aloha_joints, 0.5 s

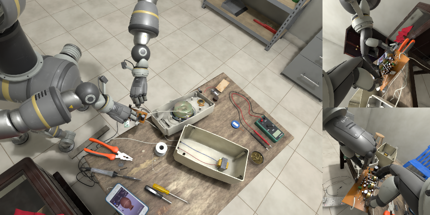R joints 26 43 -21 125 12 -59 61, 567 -201 135, 6 27 -96, 98 -21 0, 59, tips 12 5 105, 21 77 105, 6 75 106, -8 36 48, -18 34 43. L joints 113 12 -122 90 -2 -6 59, 610 -153 145, 26 -29 -92, 11 95 -27, 0, tips 12 -32 104, 14 -44 106, 5 -38 52, -8 -36 47, -19 -35 43. Torso joints 100. Camera 669 -588 853, 4 53 -85, 98 13 12
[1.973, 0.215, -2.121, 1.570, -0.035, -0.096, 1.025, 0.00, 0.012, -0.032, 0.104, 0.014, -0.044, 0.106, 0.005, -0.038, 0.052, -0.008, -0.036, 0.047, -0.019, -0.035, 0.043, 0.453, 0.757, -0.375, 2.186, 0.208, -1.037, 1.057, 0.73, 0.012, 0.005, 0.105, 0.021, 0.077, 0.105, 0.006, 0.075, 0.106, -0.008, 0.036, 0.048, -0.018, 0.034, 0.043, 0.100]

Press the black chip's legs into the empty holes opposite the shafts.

[1.884, 0.233, -2.056, 1.491, -0.088, 0.018, 0.981, 0.00, 0.014, -0.042, 0.100, 0.016, -0.032, 0.101, 0.005, -0.038, 0.052, -0.008, -0.035, 0.047, -0.018, -0.035, 0.043, 0.453, 0.757, -0.375, 2.187, 0.207, -1.037, 1.057, 0.54, 0.015, 0.038, 0.098, 0.019, 0.060, 0.104, 0.005, 0.059, 0.103, -0.008, 0.035, 0.048, -0.018, 0.034, 0.043, 0.100]
